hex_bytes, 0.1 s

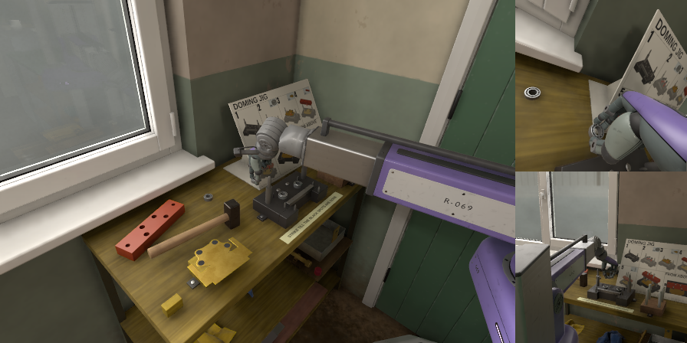R 8 532 782, 0 100 -1, -21 1 98, 20, tips 15 29 122, 24 64 123, 6 63 123, -8 28 64, -17 31 57. Base. Camera 1367, 1 55 84, 100 -3 0

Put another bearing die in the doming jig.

6DB7F7807800800800F0A800800800800800800800800800800800800800800800800800800
